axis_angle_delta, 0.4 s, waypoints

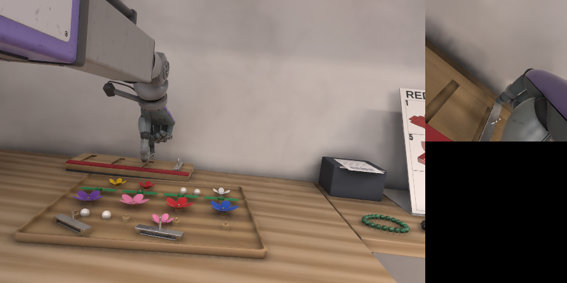R 873 98 52, 0 0 -100, 99 15 0, 39, tips 15 5 122, 15 86 123, 7 33 76, -8 29 69, -17 31 61. Base. Camera 107 -205 225, 97 18 -16, 20 -98 9

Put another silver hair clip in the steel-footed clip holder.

position: 0.0 -0.1 -0.9; rotation: -0.25 -0.86 -0.45 0.5; gripper: 2.5; thumb: 0.0 0.7 0.0; index: 0.0 -0.5 0.1; middle: 0.0 0.0 0.0; ring: 0.0 0.0 -0.1; little: 0.1 0.0 0.0
